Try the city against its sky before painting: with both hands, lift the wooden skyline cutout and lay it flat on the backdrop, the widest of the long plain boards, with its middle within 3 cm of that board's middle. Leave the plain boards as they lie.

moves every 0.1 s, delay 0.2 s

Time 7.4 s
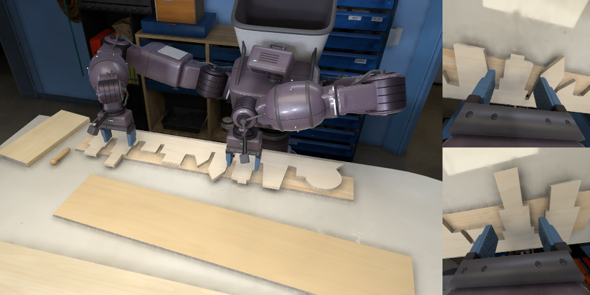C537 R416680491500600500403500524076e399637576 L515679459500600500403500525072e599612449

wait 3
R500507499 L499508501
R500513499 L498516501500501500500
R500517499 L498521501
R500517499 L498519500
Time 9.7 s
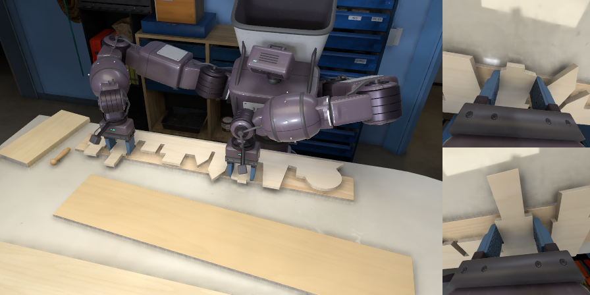C537 R416687490500600499403500524058e399637576 L514688460500600500403500526057e596617446

R500480500 L500479500
R500486500 L500484500
R500492500 L500491500
hold
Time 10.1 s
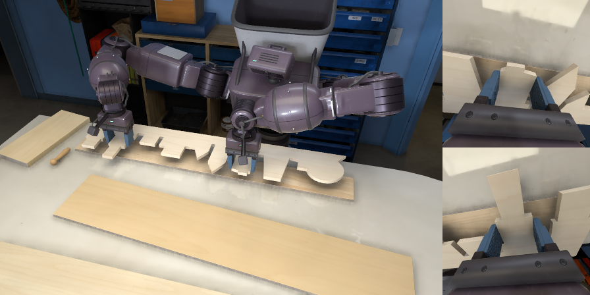C537 R416679490500600499403500524058e399638576 L514680460500600500403500526057e598613448

R500499500501500500500
R500500500
L500499500
hold
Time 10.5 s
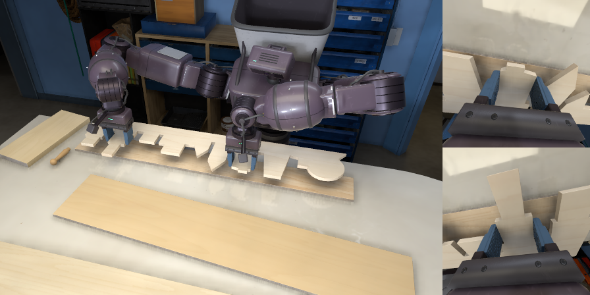C537 R416678490500600500403500524058e399638576 L514679460500600500403500526057e598612449

hold
R500501500
hold
hold
hold
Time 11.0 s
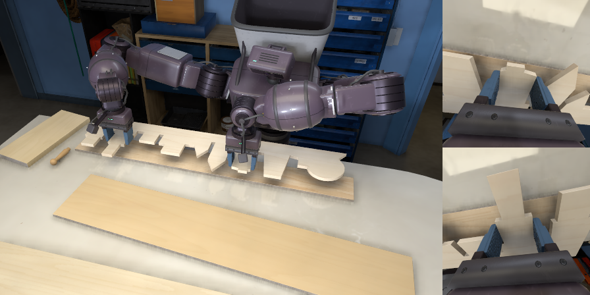C537 R416678490500600499403500524058e399638576 L514679460500600500403500526057e598612449

R502500492 L501499491
R504500482501501501500 L503499479500501501500
R506500467 L505500463
R508500457502502501500 L506499452500502501500e510511494
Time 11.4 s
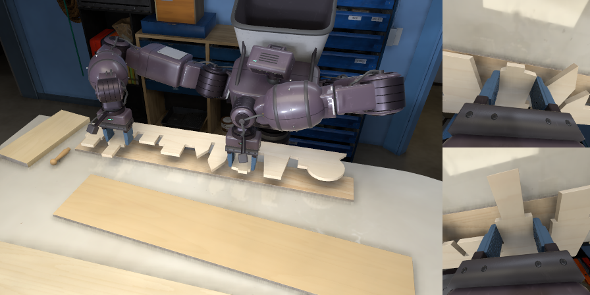C537 R417678488500600499403501524058e398637572 L514679457501600500403501526057e599614448

R508500452501502500500 L507498446e509510495
R509500452501502500500 L507498446500502501500e505510495
R509500452501502501500 L507499446500502501500
R509501451501502501500 L508499445500502501500
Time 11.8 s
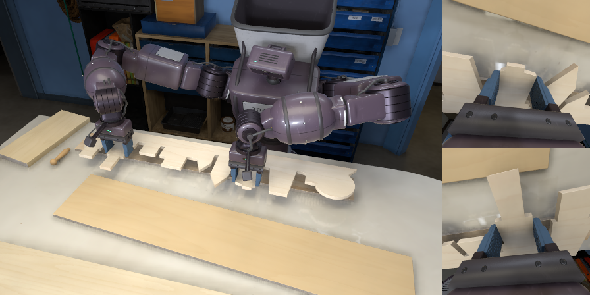C537 R420678470500600500404500527058e399633552 L517679437500600500404500528057e603618446

R508501451500502501500 L507499445
R508501452500502501500 L507499446500502501500e493512495
R508503453500502501500 L507501446500502501500e489512496
R508506453500502501500 L507504447
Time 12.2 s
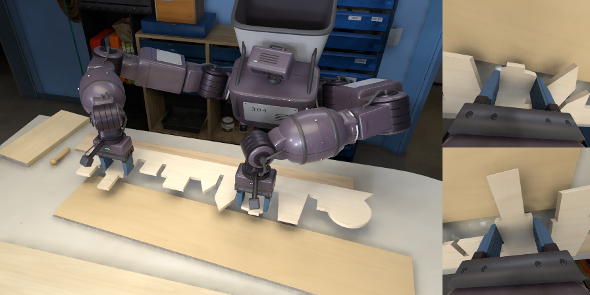C537 R425679449501600500404500529058e403632531 L520679414500600500405500531057e601624443

R506510458500502501500 L507508453500501501500
R505512465 L505511461500501500500
R503512477 L504512473
R501512487500501501500 L503512484500501500500
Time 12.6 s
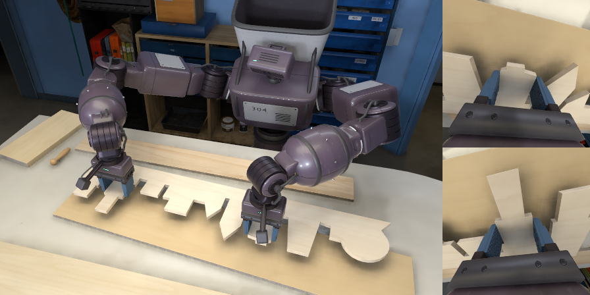C537 R428681432501600500405501531058e408633517 L523681395500600500406500533057e596630441

R500511495e503501494 L501510493
R498510499 L500509498e498503499
R498508501 L500507500e499501500
R499505501 L501503500
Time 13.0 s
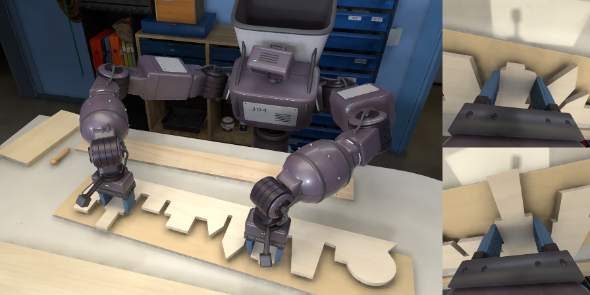C537 R430686425501600500405501532058e412635510 L524686387500600500406500534057e593635440

R499503502
hold
L500500500
hold
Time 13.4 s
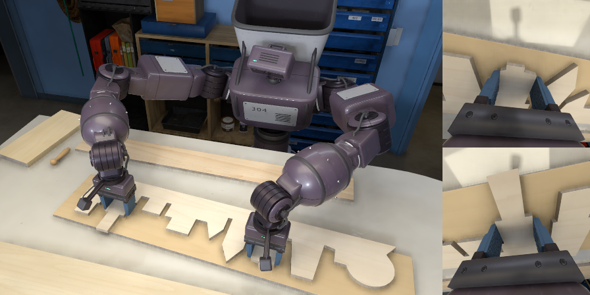C537 R430688424500600500405500532058e412636510 L524689386499600500406500534057e593636440

hold
R498502502 L500499500
R498501502500501500518 L500500500500500500515
hold
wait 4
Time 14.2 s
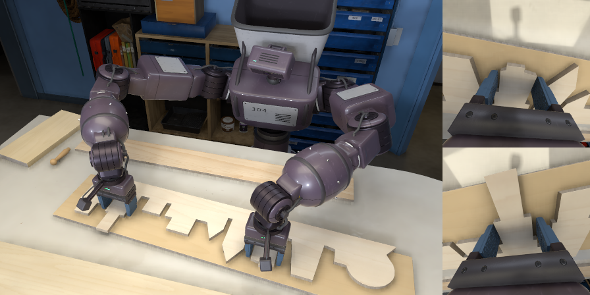C537 R429689425500600500405500532076e412636510 L524689386500600500406500534072e593636439

R500498500 L499498501
R500492500 L499492500
R500482501 L500481501
R501466505 L502466505
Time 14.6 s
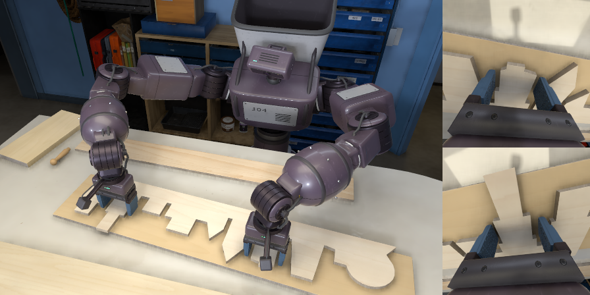C537 R429688425500600500406500533076e412635510 L524688386500600500406500534072e593636440

R503456511500500500518 L503456511500500500522e505476507
R506455521 L505455522e514471509
R508461530 L508461531e522472509
R508471530 L508472531
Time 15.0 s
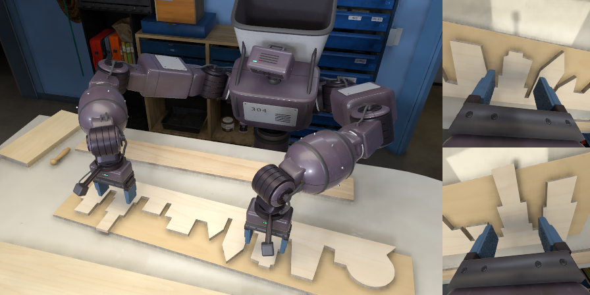C537 R430673428500600500405500533076e411630515 L525673390499600500406500534072e596626442

R507481524 L507482524
R503493513 L503493513
hold
L500499500
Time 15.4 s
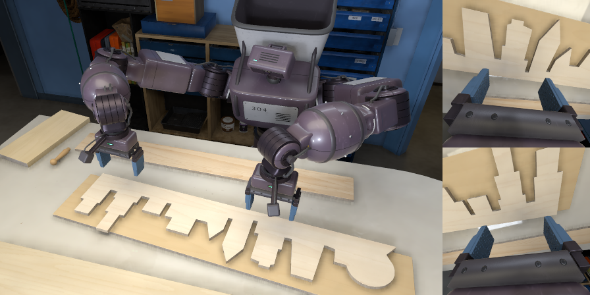C537 R433662440500600500405500533094e408627523 L528663401500600500406500534094e603620445

hold
hold
R500500500
R500501500
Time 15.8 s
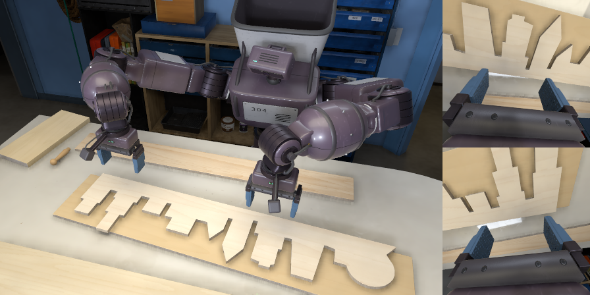C537 R433661440500600500405500533094e408627523 L528662402500600500406500534094e604620445

hold
hold
hold
hold
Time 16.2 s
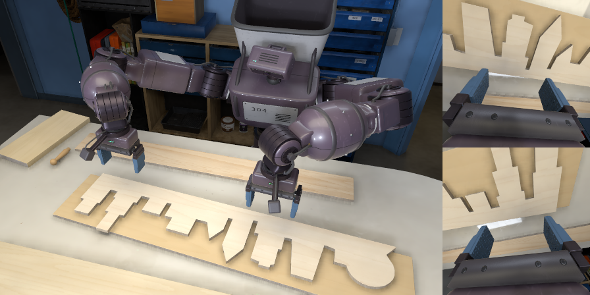C537 R433662440500600500405500533094e408627523 L528662401500600500406500534094e603620445

hold
L499501500
hold
hold
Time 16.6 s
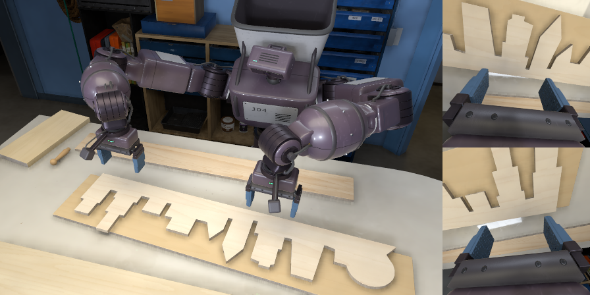C537 R433662440500600500405500533094e408627523 L528662401500600500406500534094e603620445

hold
hold
hold
hold
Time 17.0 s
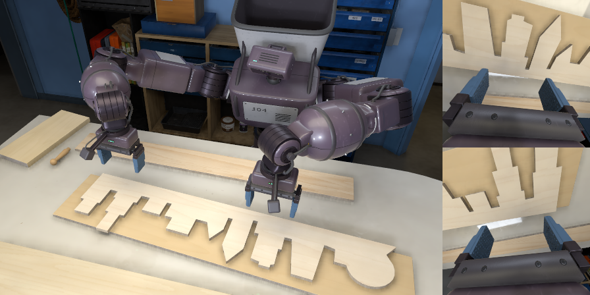C537 R433662440500600500405500533094e408627523 L528662401500600500406500534094e603620445

hold
hold
hold
hold
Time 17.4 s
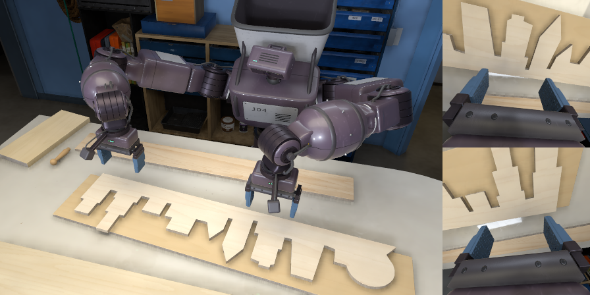C537 R433662440500600500405500533094e408627523 L528662401500600500406500534094e603620445

done
